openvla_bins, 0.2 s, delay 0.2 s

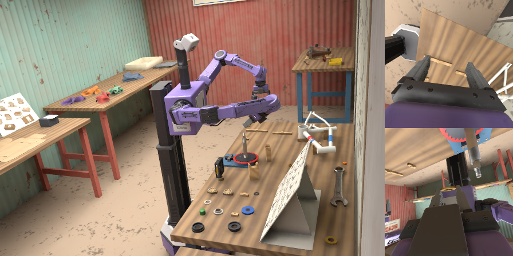R 305 -24 2009, -48 49 72, -65 35 -67, 34. L 461 -167 2419, 13 93 35, 97 -4 -24, 86. Base. Camera 933, -13 -93 -35

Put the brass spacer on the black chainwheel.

127 137 105 129 138 133 66 128 128 128 128 128 128 233 128 128 128
